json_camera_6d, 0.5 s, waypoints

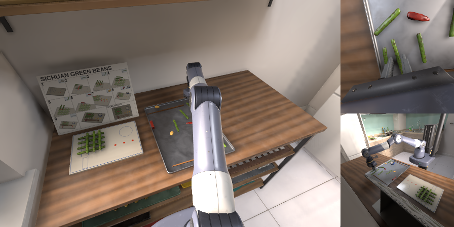R 139 -43 962, 9 81 58, -87 35 -36, 23. Base. Camera 674, 0 -72 -70
{"arm": {"position": [0.139, -0.043, 0.962], "rotation": [0.491, 0.477, -0.729, -0.867, 0.349, -0.355], "gripper": 0.023}, "base": [0.000, 0.000, 0.000]}

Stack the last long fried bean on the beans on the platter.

{"arm": {"position": [0.140, -0.031, 0.969], "rotation": [0.491, 0.477, -0.729, -0.867, 0.349, -0.355], "gripper": 0.023}, "base": [0.000, 0.000, 0.000]}
